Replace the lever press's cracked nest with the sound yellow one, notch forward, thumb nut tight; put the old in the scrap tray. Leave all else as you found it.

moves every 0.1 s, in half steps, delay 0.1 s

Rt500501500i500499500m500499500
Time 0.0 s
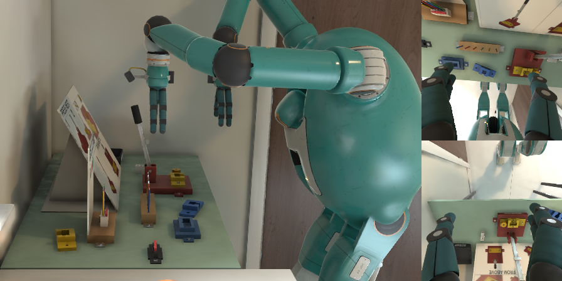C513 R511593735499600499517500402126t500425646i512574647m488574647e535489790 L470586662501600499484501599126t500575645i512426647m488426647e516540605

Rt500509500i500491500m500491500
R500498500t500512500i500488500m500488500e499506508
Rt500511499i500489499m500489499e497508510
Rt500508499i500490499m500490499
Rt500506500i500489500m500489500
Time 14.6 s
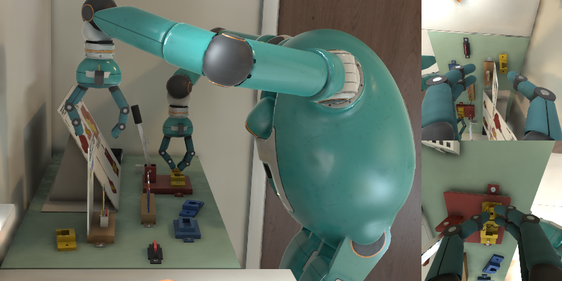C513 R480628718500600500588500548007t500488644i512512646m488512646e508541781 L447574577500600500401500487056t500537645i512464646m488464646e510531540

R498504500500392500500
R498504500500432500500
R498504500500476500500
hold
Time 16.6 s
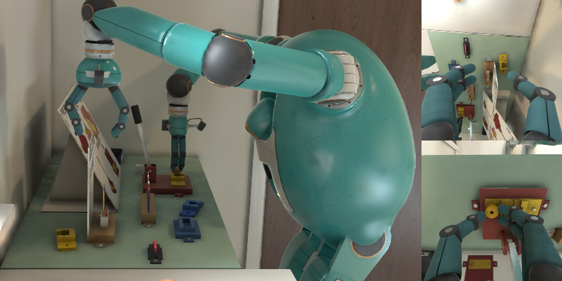C513 R480627718500600500496500400020t500481645i512518647m488518646e509543782 L447574577500600500401500487056t500537645i512464646m488464646e511531540

R500502500500618500500
R500500500502616500500
R500500500502618500500
R500500500500618500500e500500498
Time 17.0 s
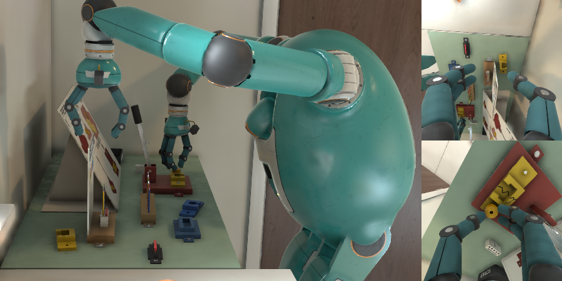C513 R480627718500600500420500440020t500481645i512518647m488518646e509544782 L447574577500600500401500487056t500537645i512464646m488464646e511531540

R500500500500616502500
R500500500500616502500
R502500500500616500500
R500500500500618500500
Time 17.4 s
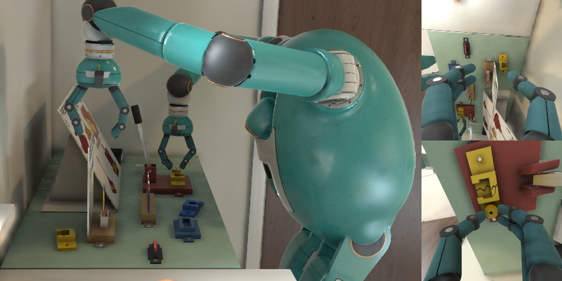C513 R480627718500600500403500523020t500481645i512518647m488518646e510545783 L447574577500600500401500487056t500537645i512464646m488464646e511531540

R500500500500618500500
R500500500502616500500e498502498
R500500500502616500500
R500500500500618500500
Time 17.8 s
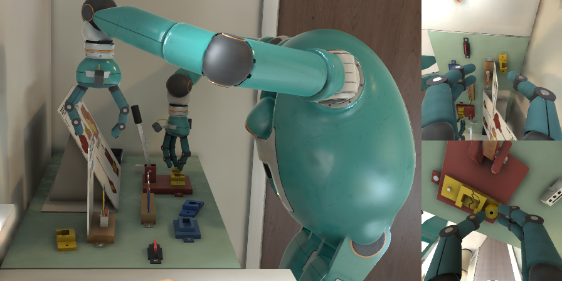C513 R480627718500600500456500590020t500481645i512518647m488518646e510546783 L447574577500600500401500487056t500537645i512464646m488464646e511531540

R500502500500610500500
R500500500500568500500
R500500500500524500500
R500500500
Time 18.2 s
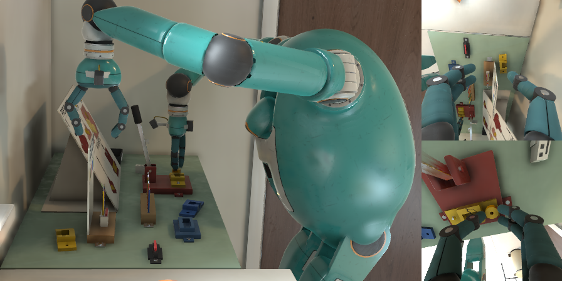C513 R480627718500600500508500600020t500481645i512518647m488518646e510547783 L447574577500600500401500487056t500537645i512464646m488464646e511531540

hold
Rt500504500i500496500m500496500
R500502500500498500500t500505500i500495500m500495500
R500506500500496500500t500505500i500495500
R500508500500490500500t500505500i500495500m500495500
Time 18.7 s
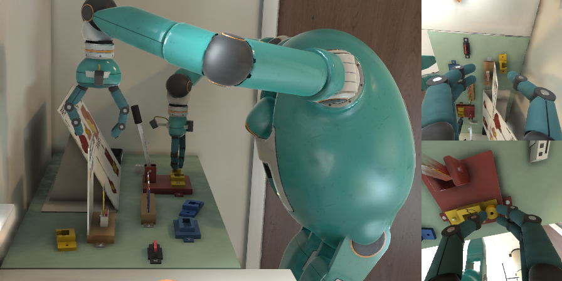C513 R480628718500600500507500600012t500485646i512514647m488514646e510548783 L447574577500600500401500487056t500537645i512464646m488464646e511531540

R500506500500476500500t500505500i500495500m500495500
R500504502500440500500t500505500i500495500m500495500
R500506502500404500500t500506500i500494500m500500499e496492498
R500506502500386500500t500507499i500499499m500500499
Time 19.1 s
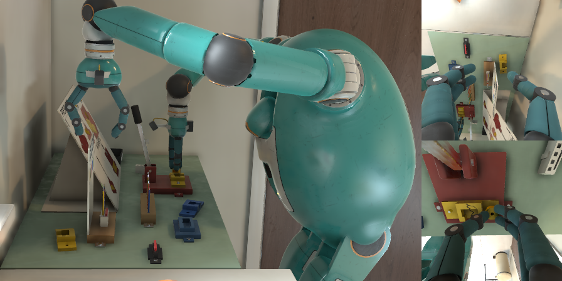C513 R480628718500600500465500594008t500488646i512512648m488513647e510547783 L447574577500600500401500487056t500537645i512464646m488464646e511531540

R500506502500382500500t500507499
R500508502500380500500t500504498i500494498m500495499
R498508504500382500500t500507496i500490497m500491498
R498508504500382500500t500511494i500487495m500488496
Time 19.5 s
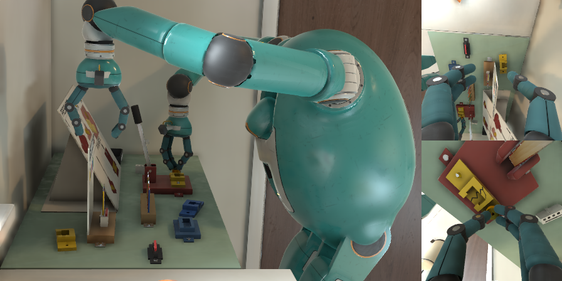C513 R480628717500600500405500532006t500489646i512511647m488513647e509546783 L447574577500600500401500487056t500537645i512464646m488464646e511531540

R498508504500382500500e496492496
R498508504500382500500
R498506504500382500500
R498508504500380500500
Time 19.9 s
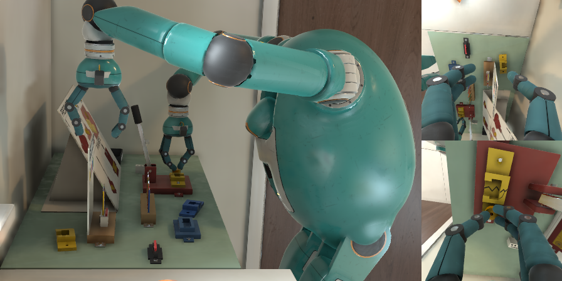C513 R480628717500600499415500447006t500488646i512510647m488513647e509544782 L447574577500600500401500487056t500537645i512464646m488464646e511531540

R498508504500382500500
R496508502500382500500
R496508502500382500500e494492497
R496508502498380500500
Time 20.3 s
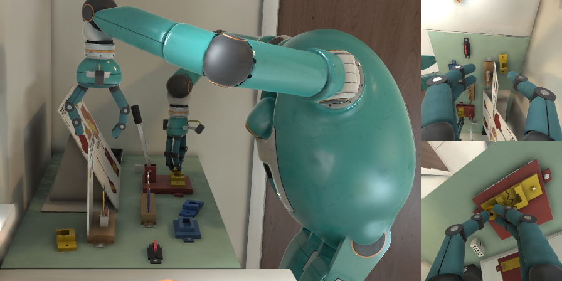C513 R481628718500600500486500401006t500488646i512510647m488513647e508543782 L448574577500600500401500487056t500537645i512464646m488464646e510531540

R496508502498380500500
R496508500498382500500
R496508500498382500500
R496508500498382500500
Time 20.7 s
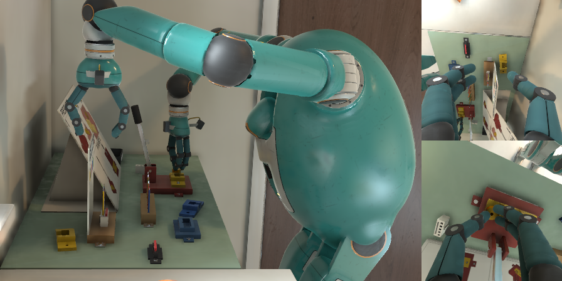C513 R480628718501600500568500427006t500489646i512510647m488513647e508542782 L447574577500600500401500487056t500537645i512464646m488464646e510531540

R496508498498382500500
R496508498500382500500
R498508498498382500500e493494495
R498508498498382500500
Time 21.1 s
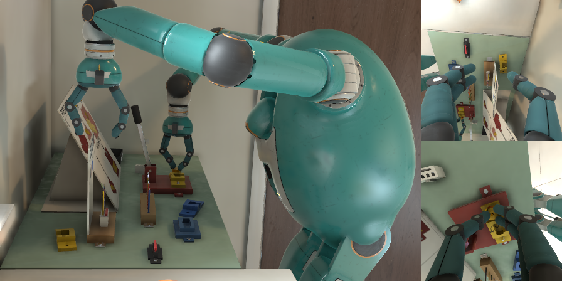C513 R480628718500600500600500507006t500489645i512511647m488513647e508541781 L447574577500600500401500487056t500537645i512464646m488464646e511531540

R498508498498382500500
R500508498498380500500
R500508498498388500500
R500508498500430500500
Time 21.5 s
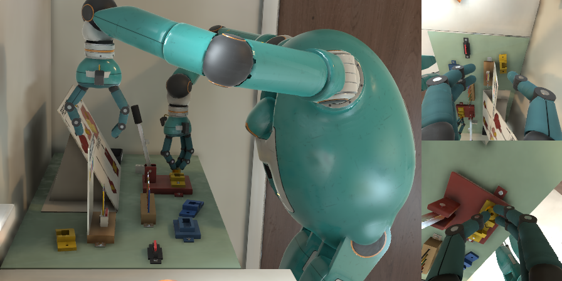C513 R480628718500600500560500580006t500489645i512511647m488513647e508540781 L447574577500600500401500487056t500537645i512464646m488464646e511531540

R500508498500474500500
hold
hold
R502502500500506498500t500512495i500489496m500490496
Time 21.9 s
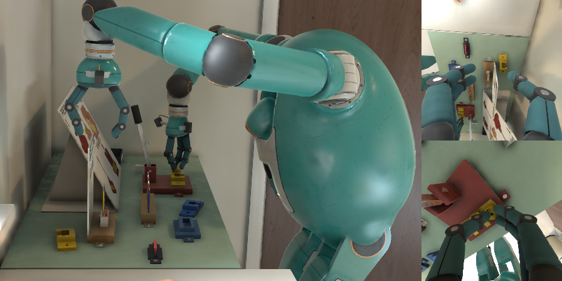C513 R480628718499600500551500586006t500489645i512511647m488513647e507540781 L447574577500600500401500487056t500537645i512464646m488464646e511531540

R502496500500518498500t500507497i500494497m500494497
R500496498500556500500t500499499i500502499m500500499
R500496498500596500500t500492500i500507499m500505500
R502496498500614500500t500491500i500508499m500505499e500496500
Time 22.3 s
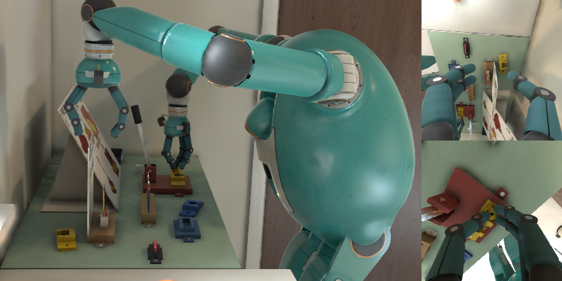C513 R480627718500600500581500559009t500487645i512513646m488514647e508540781 L447574577500600500401500487056t500537645i512464646m488464646e511531540

R500500500500618500500m500505500
R498500500502618500500i500503500m500502500
R500500502502618500500
R500500500500618500500
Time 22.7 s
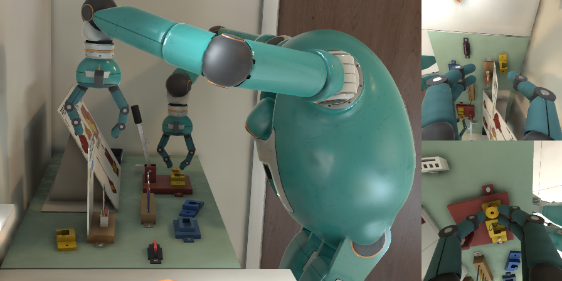C513 R480627718500600500597500474021t500480645i512518646m488518646e508541782 L447574577500600500401500487056t500537645i512464646m488464646e511531540

R500502500500618500500
R500502500502618500500
R500500500502618500500e498500498
R500500500500618500500
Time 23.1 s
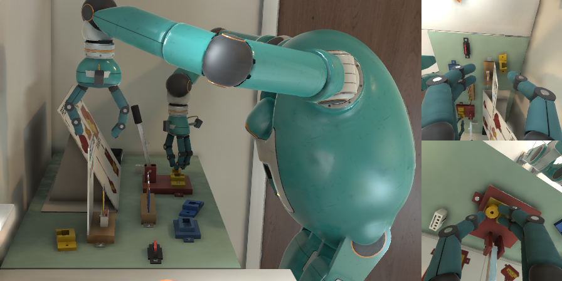C513 R480627718500600500541500409021t500480645i512518646m488518646e508542782 L447574577500600500401500487056t500537645i512464646m488464646e510531540

R500500500500618500500
R502502500502618500500
R500500500502618500500
R500500500500618500500
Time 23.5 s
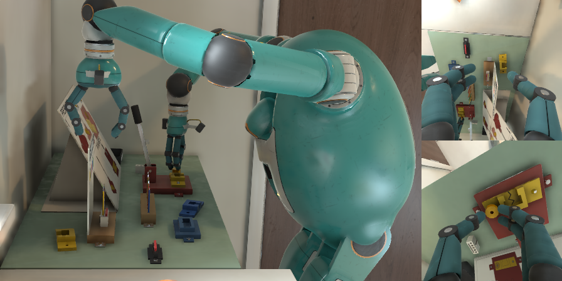C513 R480627718500600500455500411021t500480645i512518646m488518646e509543782 L447574577500600500401500487056t500537645i512464646m488464646e510531540

R500500500500618500500
R500500500502616500500e498500498
R500502500502616500500
R500500500500618502500
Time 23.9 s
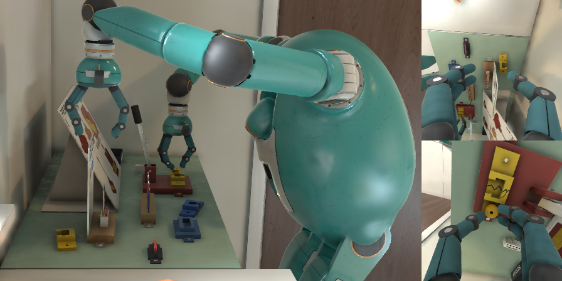C513 R480627718500600500402500478021t500480645i512518646m488518646e509543782 L447574577500600500401500487056t500537645i512464646m488464646e511531540

R500500500500618500500
R500500500500618500500
R500502500500618500500
R500500500502618500500e498502498
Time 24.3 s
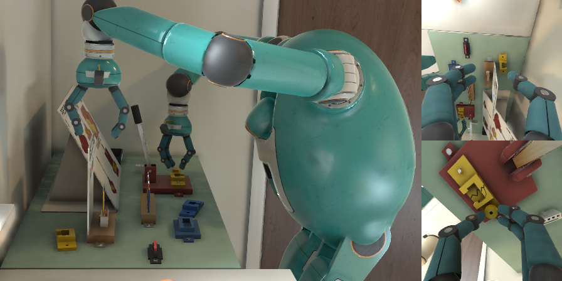C513 R480627718500600500422500562021t500480645i512518646m488518646e510545783 L447574577500600500401500487056t500537645i512464646m488464646e511531540

R500500500502616500500
R500500500500618500500
R502500500500610500500
R500500500502568500500
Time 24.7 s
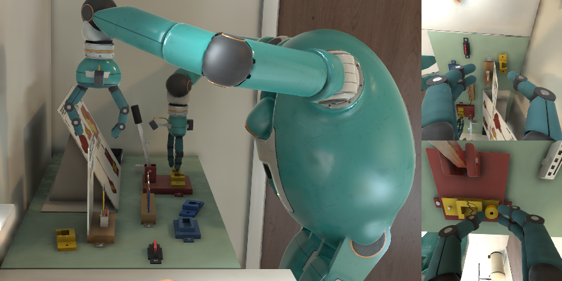C513 R480627718500600500497500600021t500480645i512518646m488518646e510546783 L447574577500600500401500487056t500537645i512464646m488464646e511531540

hold
R500500500500504500500
R500500500
hold
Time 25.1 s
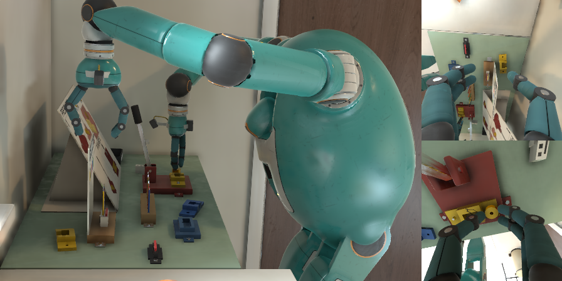C513 R480627718500600500507500600021t500480645i512518646m488518646e510546783 L447574577500600500401500487056t500537645i512464646m488464646e511531540

Rt500504500i500497500m500496500
R500504500500498500500i500496500m500495500
R500506500500494500500t500504500i500496500
R500506500500490500500t500504500i500496500m500495500
R500506500500478500500t500504500i500496500m500495500
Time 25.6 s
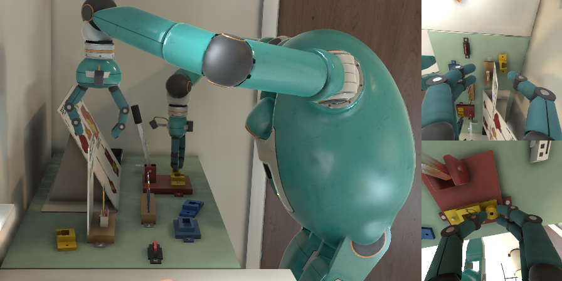C513 R480628718500600500504500600013t500484645i512515646m488514646e510547783 L447574577500600500401500487056t500537645i512464646m488464646e511531540

R500504500500440500500t500504500i500496500m500495500
R500504500500402500500t500505500i500496500m500495500e496492498
R500506500498386500500t500505500i500496500m500494499
R500506500498382500500t500506500i500501500m500493499
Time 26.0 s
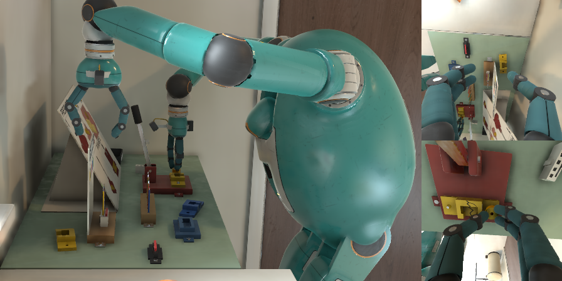C513 R480628718500600500453500588008t500487646i512512647m488512647e509545783 L447574577500600500401500487056t500537645i512464646m488464646e511531540

R500508502500382500500t500506499
R498508500500382500500t500506500m500498499
R498508500500382500500t500504498i500496499m500495498
R498508502498382500500t500508496i500493498m500491496e498490498
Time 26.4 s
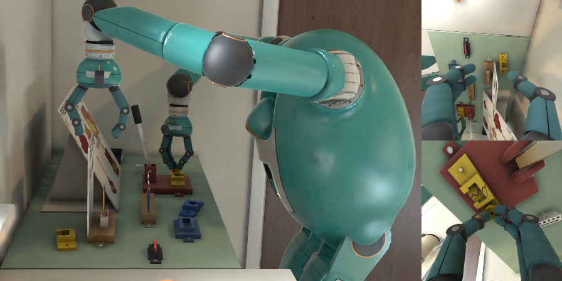C513 R480627718500600500402500521006t500490646i512512647m488512648e509545782 L447574577500600500401500487056t500537645i512464646m488464646e510531540

R498508502498382500500t500511494i500490496m500488495
R498508500500382500500
R498508500500382500500
R498508502500382500500i500491497
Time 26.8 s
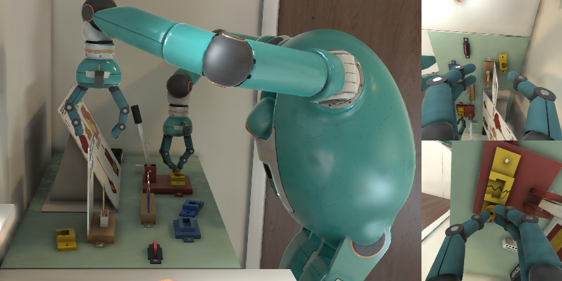C513 R480628718500600500422500437006t500488646i512511646m488511647e509543782 L447574577500600500401500487056t500537645i512464646m488464646e511531540

R498508502500382500500
R498508502500382500500
R498508502498382500500e495492494
R498508502498380500500
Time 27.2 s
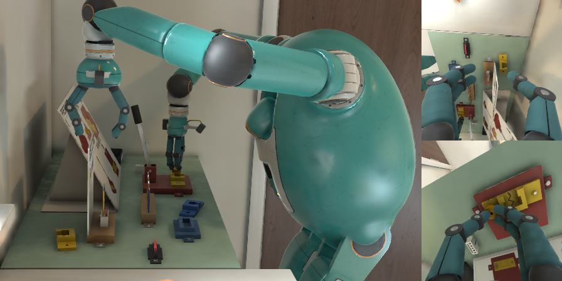C513 R480627718500600500499500400006t500488646i512511647m488511647e508542782 L447574577500600500401500487056t500537645i512464646m488464646e511531540

R498508502500382500500
R498508500500382500500
R498508500500382500500
R496508500500382500500
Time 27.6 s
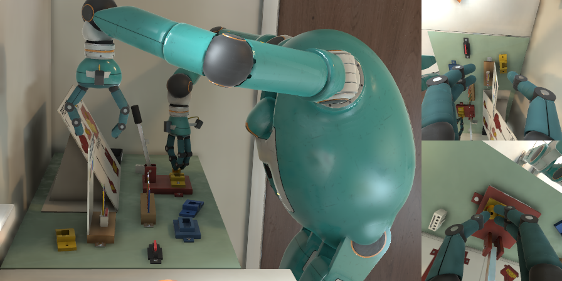C513 R480627718500600500577500436006t500489646i512511647m488512647e508541782 L447574577500600500401500487056t500537645i512464646m488464646e511531540

R498508500500382500500
R498508500500382498500
R498508500498382498500e493492495
R498508500498382500500
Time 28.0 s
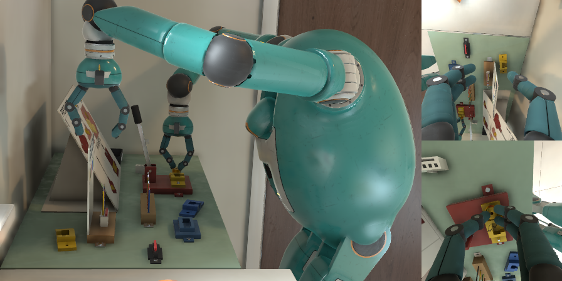C513 R480627718500600500598499518006t500489645i512512647m488512647e507540781 L447574577500600500401500487056t500537645i512464646m488464646e510531540

R498508500498382500500
R498508500500390500500
R498508500500430500500
hold
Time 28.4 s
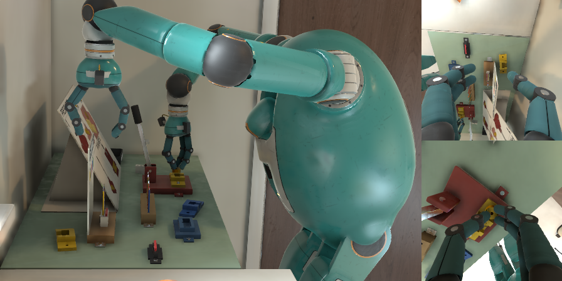C513 R480627718500600500554500584006t500489645i512512647m488512647e507539781 L447574577500600500401500487056t500537645i512464646m488464646e511531540

hold
hold
R498502500500504500500t500510496i500492497m500490496
R498498500500518500500t500503498i500498498m500497498
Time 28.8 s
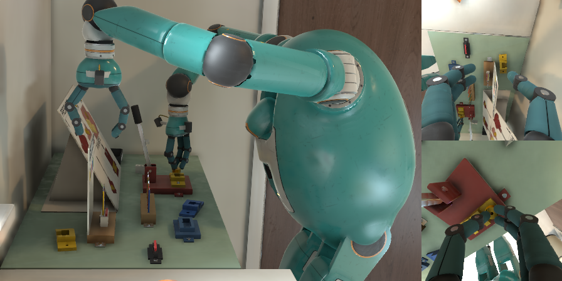C513 R480627718500600500551499586006t500489645i512511647m488512647e507539781 L447574577500600500401500487056t500537645i512464646m488464646e510531540

R498496500500558500500t500495500i500505500m500504499
R500496500500596502500t500492500i500507500m500507499
R500498500502612502500t500491500m500506499
R500500500502618500500t500495500m500504500e500500502
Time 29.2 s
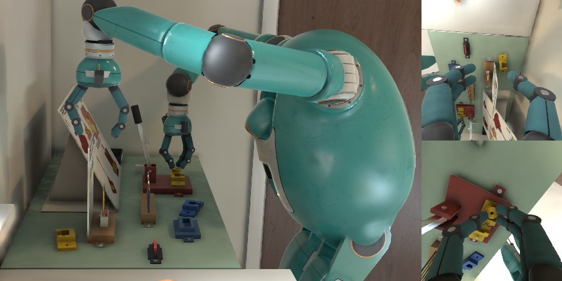C513 R480627718500600500592500540018t500482645i512517647m488517646e508540781 L447574577500600500401500487056t500537645i512464646m488464646e511531540

R500502500500618500500
R500502500500620500500
R502500500500618500500
R500500500500618500500
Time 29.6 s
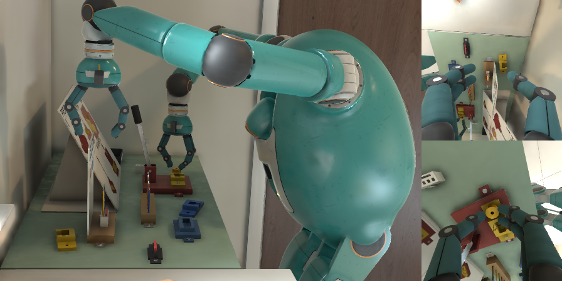C513 R480627718500600500589500454021t500480645i512518647m488519646e508540782 L447574577500600500401500487056t500537645i512464646m488464646e511531540

R500500500502618500500e500500502
R500500500502616500500
R500500500500616500500
R500502500500618500500
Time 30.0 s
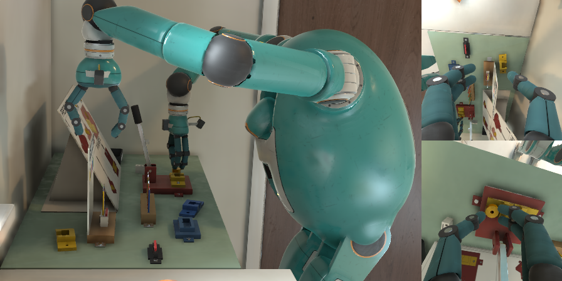C513 R480627718500600500521500402021t500480645i512519647m488519646e508541782 L447574577500600500401500487056t500537645i512464646m488464646e511531540

R500500500500620500500
R500500500500618500500e500502498
R500500500500616500500
R500500500500618500500
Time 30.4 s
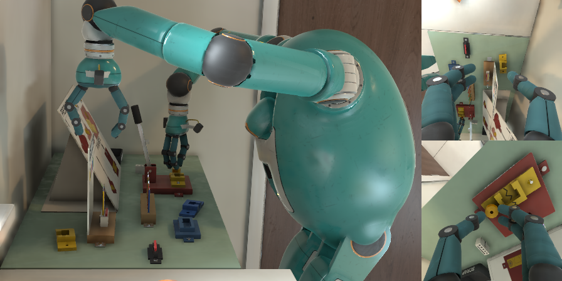C513 R480627718500600500437499422021t500480645i512519647m488519646e509542782 L447574577500600500401500487056t500537645i512464646m488464646e511531540

R500502500502618500500
R500502500502618500500
R500500500500618500500e500500500
R500500500500618500500
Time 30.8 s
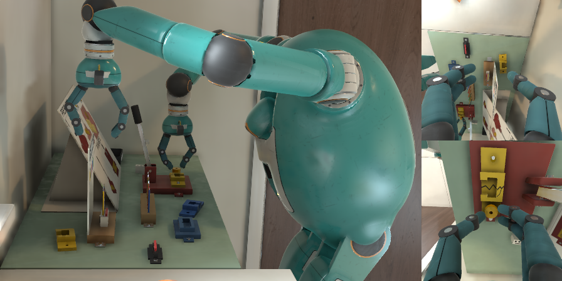C513 R480627718500600500400500500021t500480645i512519647m488519646e509543782 L447574577500600500401500487056t500537645i512464646m488464646e510531540

R500500500500618500500
R500500500502618500500
R502500500502618500500
R500500500500618502500
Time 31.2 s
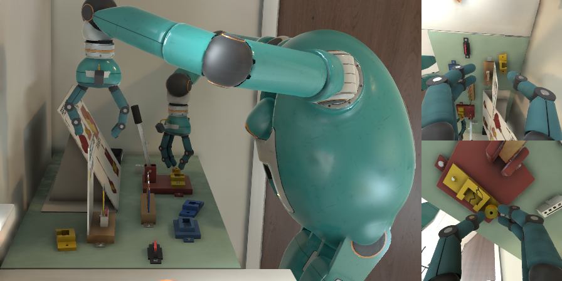C513 R480627718500600500437500578021t500480645i512519647m488519646e509545783 L447574577500600500401500487056t500537645i512464646m488464646e510531540

R500500500500616500500e500498498
R500500500500610500500
R500500500500568500500
R502502500500524500500
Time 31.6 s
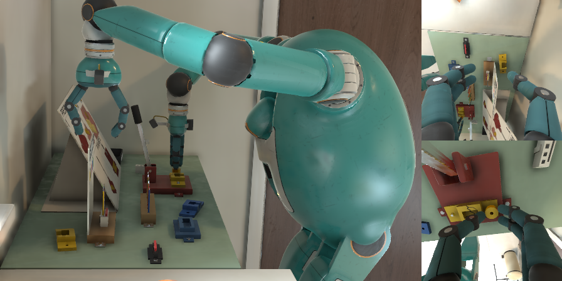C513 R480627718500600500505500600021t500480645i512519647m488519646e510545783 L447574577500600500401500487056t500537645i512464646m488464646e511531540

hold
hold
R500504500500496500500t500503500i500496500m500496500
R500508500500494500500t500502499i500497499m500499499
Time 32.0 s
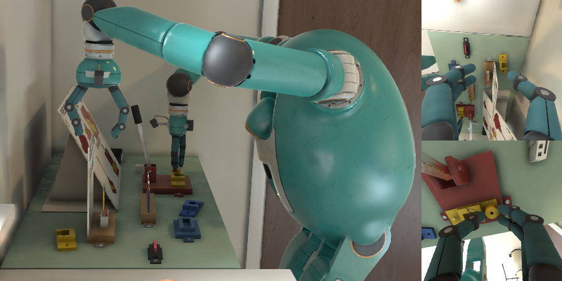C513 R480627718500600500506500600020t500481645i512518647m488518646e510545783 L447574577500600500401500487056t500537645i512464646m488464646e511531540

R500508500500490500500t500506498i500495498m500496498
R500506500500478500500t500500501i500499500m500499500
R500504500500440500500t500503499i500497499m500497500
R500504500500404500500t500503499
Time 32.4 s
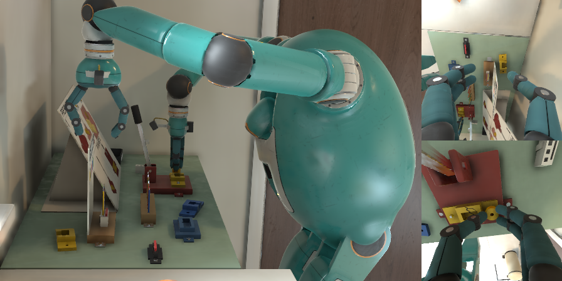C513 R480628718500600500483500599014t500483645i512514646m488515646e509545783 L447574577500600500401500487056t500537645i512464646m488464646e511531540

R500504502500388500500i500497499
R500502502500382500500
R500502502500382500500e496490496
R500504502500382500500
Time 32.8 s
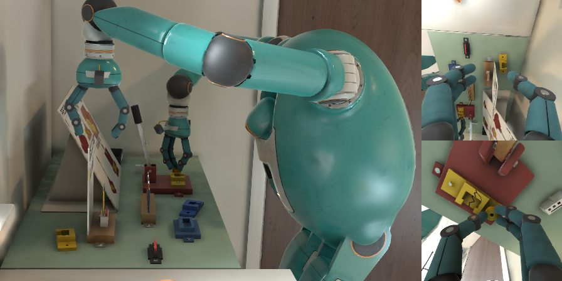C513 R480628718500600500414500551012t500484644i512512645m488514646e509544782 L447574577500600500401500487056t500537645i512464646m488464646e510531540

R500504502500382500500
R498502504500382500500
R498502504500382500500
R498504502500382500500
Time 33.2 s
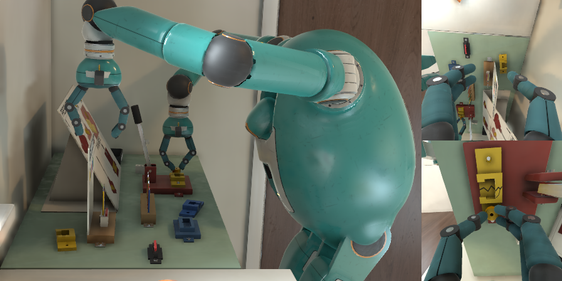C513 R480628718500600500406500466012t500484644i512512645m488514646e509543782 L447574577500600500401500487056t500537645i512464646m488464646e510531540

R498504502500382500500e496492496
R498504502500382500500
R496504502500382500500
R496504502500382500500
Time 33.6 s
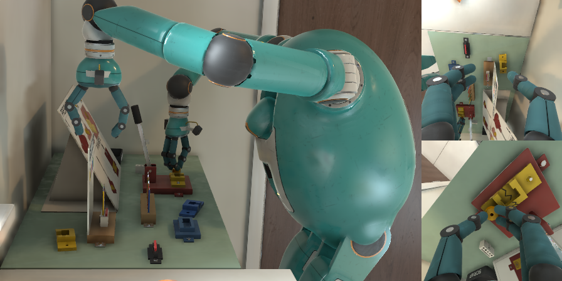C513 R480628718500600500467500406012t500485644i512512645m488514646e508542782 L447574577500600500401500487056t500537645i512464646m488464646e511531540

R496504500498382500500
R496504500498382500500
R498504500498382500500e496492496
R498504500500382500500
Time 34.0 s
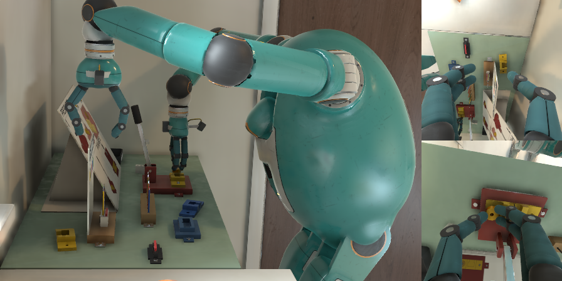C513 R480628718500600500552500414012t500485644i512513645m488514646e508541782 L447574577500600500401500487056t500537645i512464646m488464646e510531540

R498504498500382500500
R498504498498382500500
R498504498498382500500
R500504498498382500500
